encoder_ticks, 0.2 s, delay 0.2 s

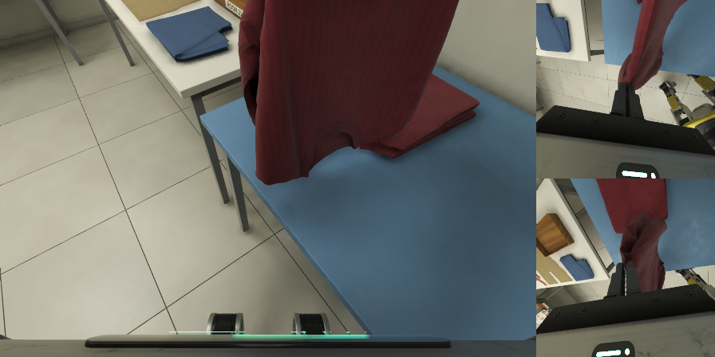R joints 130 42 -103 76 -69 91 100, 526 -240 1213, 31 14 -94, -85 -39 -35, 5. L joints 131 4 -93 77 -70 102 6, 425 -18 1211, 31 15 -94, -86 -38 -34, 3. Torso joints 402. Base. Head 0 56. Camera 111 0 1262, 56 0 -83, 0 -100 0
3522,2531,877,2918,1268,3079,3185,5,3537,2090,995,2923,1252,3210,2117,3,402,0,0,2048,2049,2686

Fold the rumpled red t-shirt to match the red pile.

3521,2527,877,2916,1267,3079,3186,0,3537,2093,995,2926,1251,3209,2117,0,402,0,0,1961,2049,2686
